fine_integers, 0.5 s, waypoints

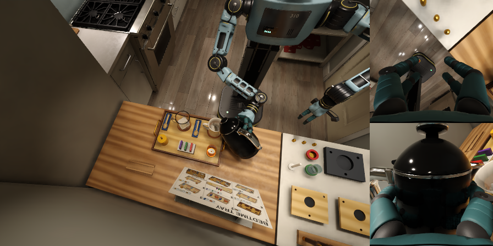R 634 -108 195, 90 -42 -10, -36 -59 -72, 112, tips 18 -65 130, 19 70 128, -19 75 125, -19 -72 127. L 446 257 141, 6 -6 -100, 69 -72 8, 47, tips 19 32 130, 19 -31 131, -19 -31 131, -19 31 131. Base. Camera 969 -211 1035, -36 -18 -92, -25 96 -9
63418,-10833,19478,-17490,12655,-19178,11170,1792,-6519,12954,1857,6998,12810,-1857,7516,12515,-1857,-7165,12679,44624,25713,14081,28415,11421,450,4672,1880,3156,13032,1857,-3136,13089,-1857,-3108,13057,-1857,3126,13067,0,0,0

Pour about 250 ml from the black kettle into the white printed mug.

63267,-10790,19914,-17179,12796,-19024,10443,1838,-3931,13435,1857,2086,13403,-1857,2351,13405,-1857,-2370,13385,44499,25730,14147,28412,11419,450,4696,1880,3088,13036,1857,-3172,13093,-1857,-3094,13056,-1857,3148,13066,0,1,0
